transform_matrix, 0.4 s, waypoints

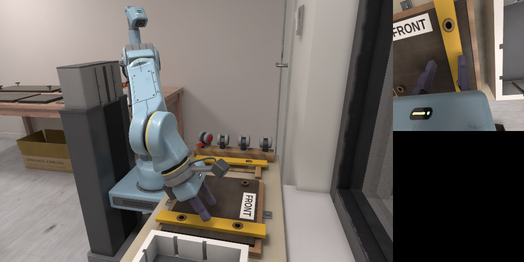R 394 -464 56, 49 0 -87, 0 -100 -1, 44. Camera 503 -885 388, -26 91 -33, 96 26 -4
matrix: 0.874 -0.001 0.485 0.394 -0.004 -1.000 0.004 -0.464 0.485 -0.006 -0.874 0.056; gripper: 0.044

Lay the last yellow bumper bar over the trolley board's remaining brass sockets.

matrix: 0.880 -0.001 0.475 0.395 -0.002 -1.000 0.002 -0.310 0.475 -0.002 -0.880 0.074
